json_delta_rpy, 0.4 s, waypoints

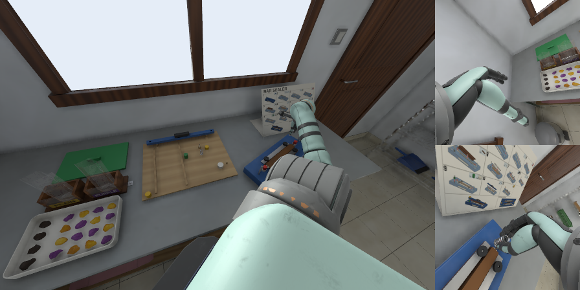R 104 -801 954, 0 1 -100, -12 -99 -1, 11, tips 12 25 104, 20 48 105, 5 49 105. L 386 327 1344, 0 0 -100, -100 0 0, 81, tips 13 10 103, 18 -89 104, 3 -90 105. Base. Head -52 44. Camera 69 -66 1449, 41 -57 -72, -79 -62 4

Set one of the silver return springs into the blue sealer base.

{"right": {"position": {"x": -44.9, "y": -68.0, "z": 9.1}, "rotation": {"roll": -0.2, "pitch": 0.0, "yaw": -2.8}, "grip": 0.00, "thumb": {"thumb_x": 0.8, "thumb_y": 6.5, "thumb_z": -1.6}, "index": {"index_x": -1.0, "index_y": -4.6, "index_z": -1.6}, "middle": {"middle_x": -0.2, "middle_y": -1.3, "middle_z": -0.7}}, "left": {"position": {"x": 0.2, "y": 0.2, "z": -0.1}, "rotation": {"roll": 0.0, "pitch": 0.1, "yaw": 0.0}}, "base": {"forward": -0.1, "left": 0.1, "turn_left": 0.0}}
